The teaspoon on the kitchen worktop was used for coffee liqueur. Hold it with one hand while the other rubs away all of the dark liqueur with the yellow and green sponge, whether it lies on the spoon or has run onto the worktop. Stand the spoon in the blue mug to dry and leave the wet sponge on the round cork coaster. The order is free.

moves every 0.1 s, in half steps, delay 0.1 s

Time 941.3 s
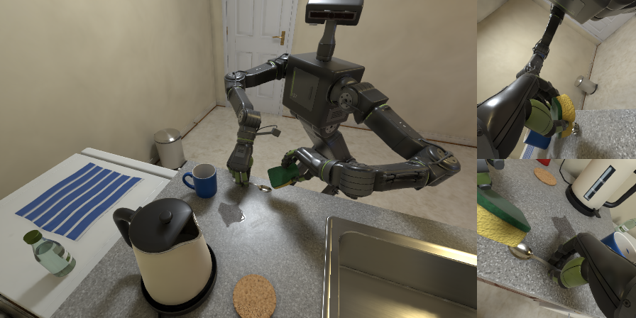C538 R504634389509599496458500409005t515535624i524555626m506556625r490542557l478542552e495582489 L542611377454581535516546413034t515482625i521432626m504434626r487441621l473440609e633594364

hold
hold
L489506488492494502500
R501496503 L476514468484490506500
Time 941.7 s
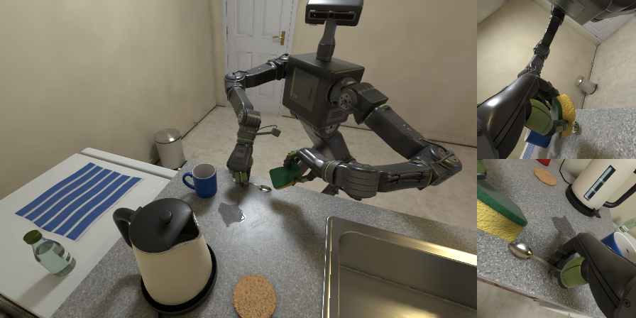C538 R504634389509599496458500409005t515535624i524555626m506556625r490542557l478542552e495582489 L542610377454582535516546413034t515482625i521432626m504434626r487441621l473440609e633594364

R501482503 L464518453479486510500
R502464501498500499500 L457522445475482510500
R504446498495502492500 L455526442472480510500
R507438493491504485500 L455528442471478512500e485508497
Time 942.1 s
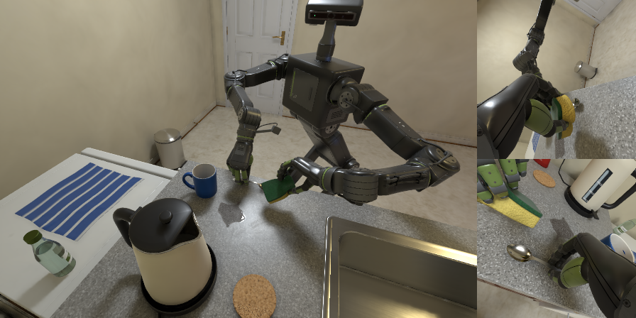C538 R504631389509599495458500409006t515535624i524554626m506557625r490542557l478542552e494580490 L534615366447583518523534409034t515482625i521432626m504434626r487441621l473440609e630594363

R510442485486504477500 L453530443471478512500
R513452480485506471500e502496497 L451530447471480512500
R513458477485506469500e503494495 L451534458471480512500
R513458477482506469500e501488496 L453534467473480511500
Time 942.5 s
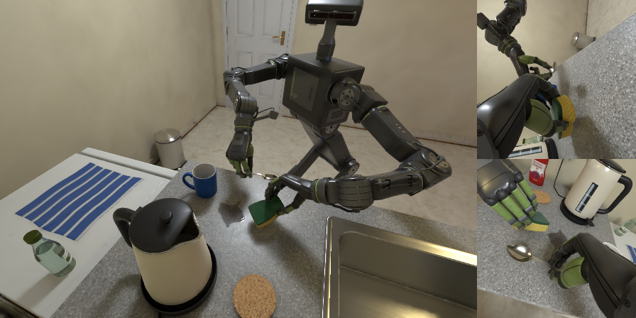C538 R506619385525596487454499411006t515535624i524554626m506557625r490542557l478542552e494578490 L524622352439579491535517408034t515482625i521432626m504434626r487441621l473440609e626598362

R513460480484506470500e501488498 L460526477477484509500
R514464483486506474500 L471520486483488508500
R513468484488504478500 L484508495490494505500
R509480489490504482500e503504495
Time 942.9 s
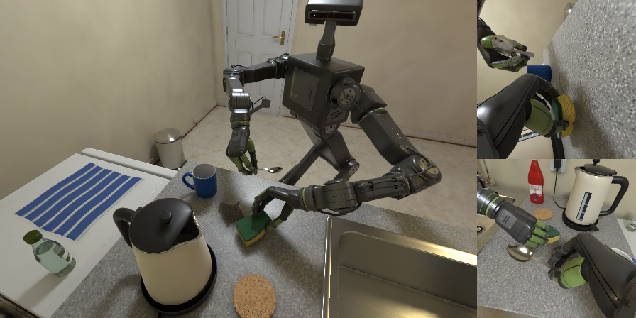C538 R510609379546585473450500413006t515535624i524554626m506557625r490542557l478542552e494577490 L514629345436571470546504411034t515482625i521432626m504434626r487441621l473440609e622602363

R505486496
hold
R502496504498500499500
hold
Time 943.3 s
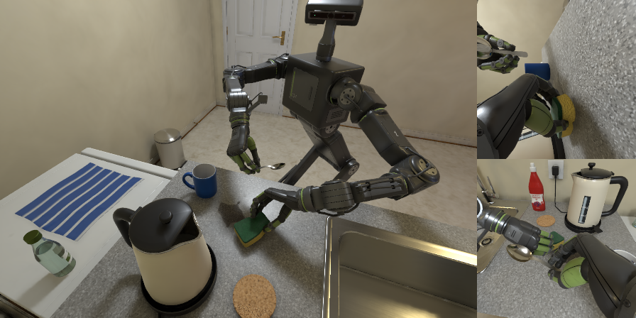C538 R511607378551581470449500414006t515535624i524554626m506557625r490542557l478542552e494576490 L514629345436571469546503411034t515482625i521432626m504434626r487441621l473440609e622602363

hold
R493488510502498508500 L478504507500506500500
R484478518503496517500 L456512517500514500500
R474468526504492524500 L447514523500518500500
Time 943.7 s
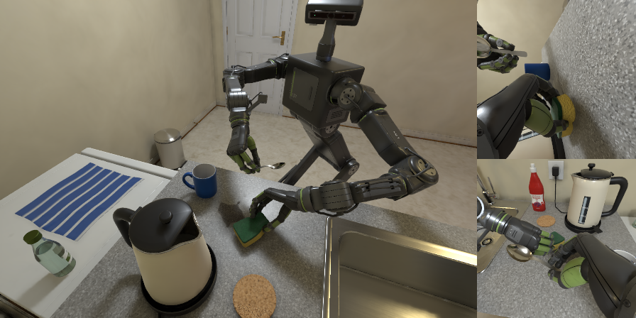C538 R511606378550582470449499414006t515535624i524554626m506557625r490542557l478542552e494575490 L512629345435570471545503411034t515482625i521432626m504434626r487441621l473440609e620604363

R468462531503490528500 L449512524500516500500
R466456533504490531500 L460508529500510500500
R465456535504490534500 L473506535500506500500
R465454535506490535500 L480502537
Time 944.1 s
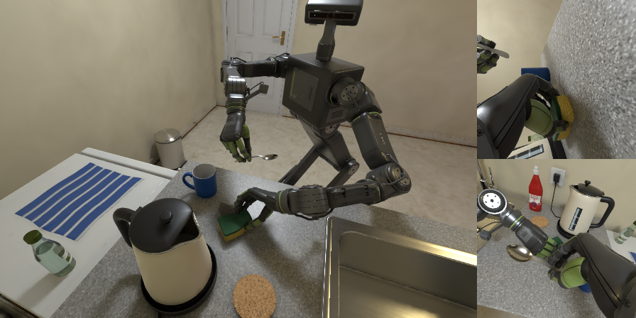C538 R503599384534591475456492411006t515535624i524554626m506557625r490542557l478542552e492567494 L501632350433570478534504406035t514483625i521432626m504434626r487441621l473440609e607610364

R464454534507490533500 L483502541t501491500
R464456534504488534500 L484500542
R464458534504488534500 L485500541
R468464527506490535500 L486500543
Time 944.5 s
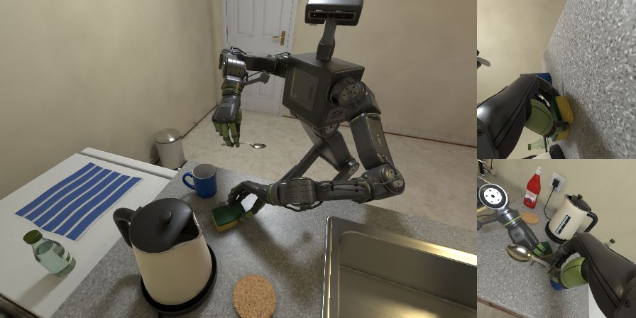C538 R494590391510598481467485407006t515535624i524554626m506557625r490542557l478542552e491559499 L497632357432570479533503406036t513485625i521433626m504434626r487441621l473440609e604612365

R475472517506490535500 L489500543
R481482504504488534500 L493500541
R484490495504488534500t502510497m500496498 L497500541
R488496490504490534500 L511500538
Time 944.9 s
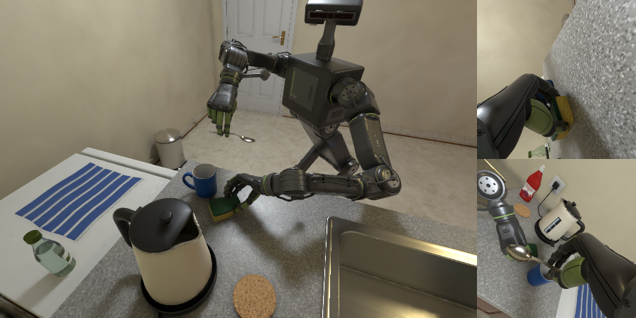C538 R486584394483597485480481404006t515535624i524554626m506557625r490542557l478542552e492552500 L494632367432570479533503406036t513485625i521433626m504434626r487441621l473440609e603613366

R488496490504490534500 L526500529e529490495
R489498488506490535500 L534498510
R488498490506490535500 L534498491
R489498488504488534500 L530500476
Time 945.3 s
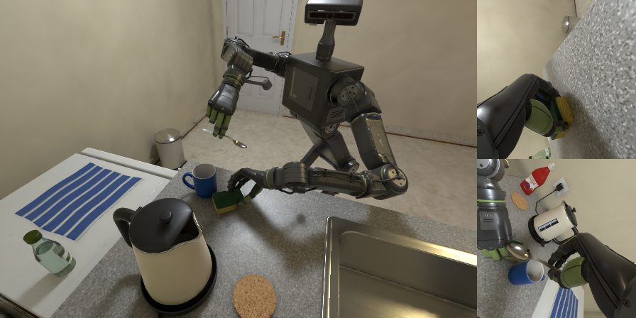C538 R483584392462592486491482402005t515535624i524554626m506557625r490542557l478542552e494550498 L498632371432570479533503406036t513484625i521433626m504433626r487441621l473440609e608612365

R486498488504488534500 L525500466
R485500490504490534500 L520500463
R486498488504490534500 L518498462
R488498490504490534500e506508487 L517498463
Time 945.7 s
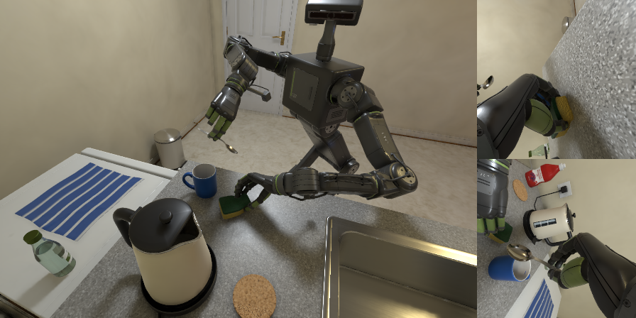C538 R478584388439578485505485401005t515535624i524554626m506557625r490542557l478542552e497548494 L503633364432570479533504406035t513483625i521432626m504433626r487441621l473440609e614609365

R487498491504490534500e500518488 L518498462
R487502491504488534500e500516488 L518498462
R485502490504488534500e503510488 L515496462498498499500
R487500491504490534500e502514489 L515490459498496499500
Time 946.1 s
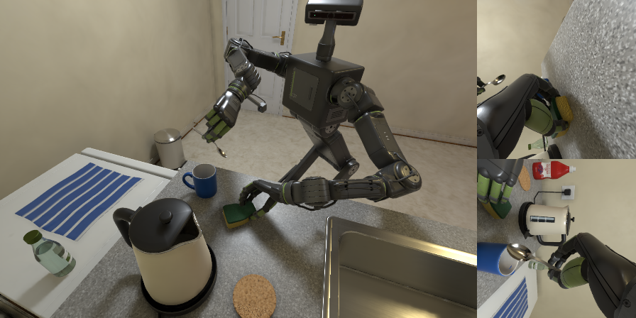C538 R475583385424563482515491402005t515535624i524554626m506557625r490542557l478542552e497550493 L506632356432570479533504406035t513483625i521432626m504433626r487441621l473440609e615608364

R488498492504492531500e502514489 L515482455500492500500
R490500493504492524500 L515468448500488500500
R492500497502494518500 L514458442500484500500
R497498501501496510500 L513460447498486499500
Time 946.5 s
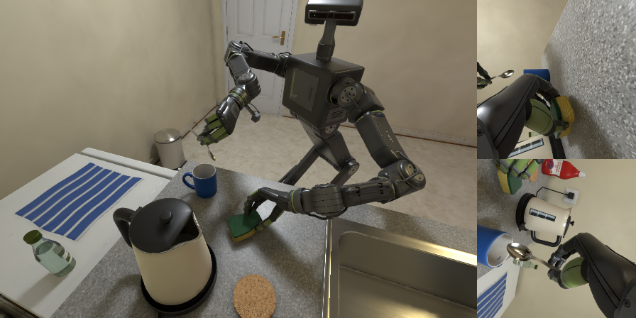C538 R471583382413543478524499403005t515535624i524554626m506557625r490542557l478542552e497552491 L510628344434571474540504408035t514483625i521432626m504433626r487441621l473440609e616604363

R501498503 L511466457498488499500
L507480478
L503492495
L501496503499500502500
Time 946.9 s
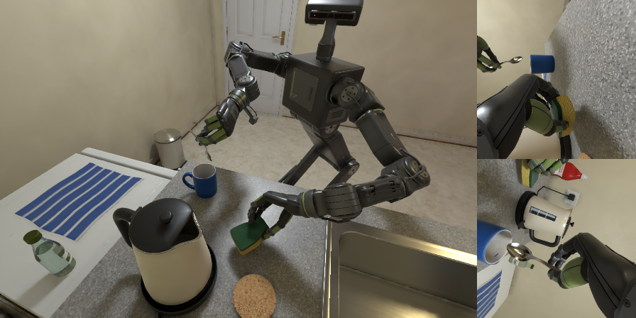C538 R471583382412541477525500403005t515535624i524554626m506557625r490542557l478542552e497552491 L512623336437571470546503411035t514483625i521432626m504434626r487441621l473440609e615602362

hold
hold
L488514518500506500500
L476532532500514500500
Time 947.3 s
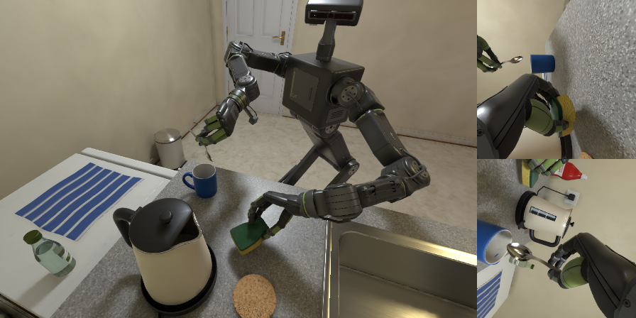C538 R471583382412541477525500403005t515535624i524554626m506557625r490542557l478542552e497552491 L512623336436570470546503411035t514483625i521432626m504434626r487441621l473440609e614603362

L470540542500518500500
L468536546500516500500
L470526550500510500500
L472514551500506500500e484512506
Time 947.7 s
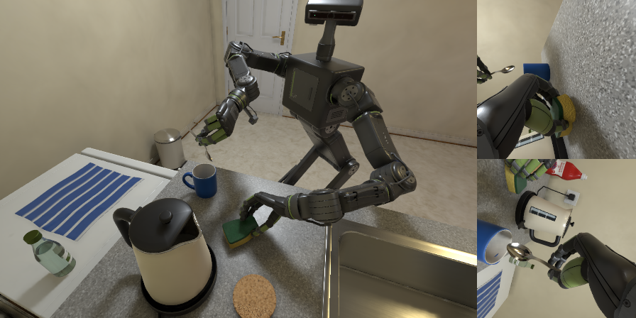C538 R470583382412541477525500403005t515535624i524554626m506557625r490542557l478542552e497553491 L504631345433571478535504406035t514483625i521432626m504434626r487441621l473440609e608609364

L473508549
L470504550
L467502565
L466500581
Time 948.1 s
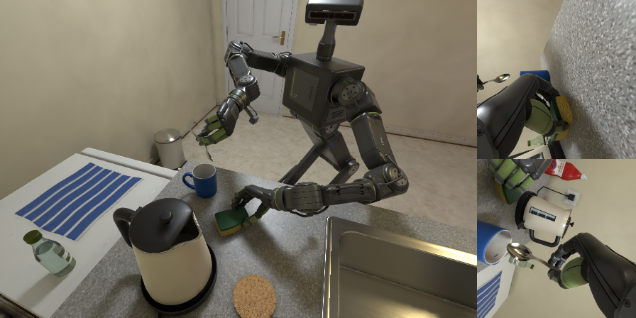C538 R471583382412541477525500403005t515535624i524554626m506557625r490542557l478542552e497552491 L498633355432571479533503406036t513484625i521433626m504434626r487441621l473440609e605611365

L477500578
L494500561
L514500523
L531500485
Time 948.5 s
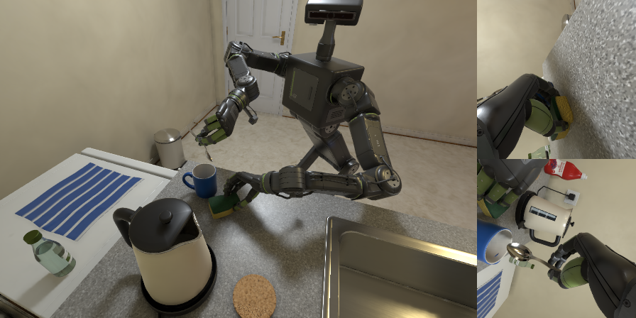C538 R470583382412541477525499403005t515535624i524554626m506557625r490542557l478542552e497552491 L494633369432571479533503406036t513484625i521433626m504434626r487441621l473440609e605613366

L541502448
L543502427
L533502428
L516500446
